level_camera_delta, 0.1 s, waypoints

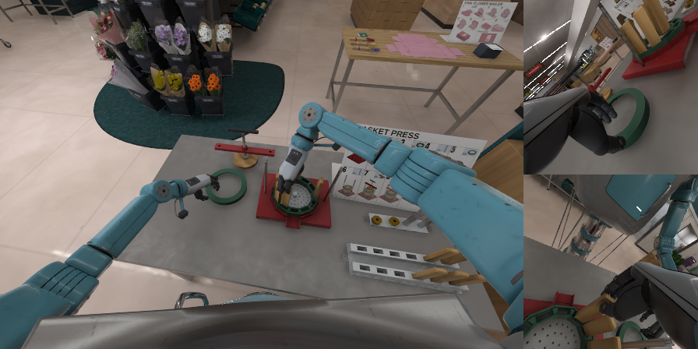R 84 509 335, -2 100 -3, -63 -4 -78, 7, tips 15 36 125, 24 57 126, 7 59 126. L -200 642 397, 15 97 18, -62 23 -75, 36, tips 15 -22 124, 24 -72 125, 7 -72 125. Base. Head -3 53. Camera 696, 0 80 60, 100 0 0

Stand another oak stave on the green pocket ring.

R500500500500500500493t502515495i498491497m499494497 L501500500500500500499t500500500m500500500 B500500500 E502500
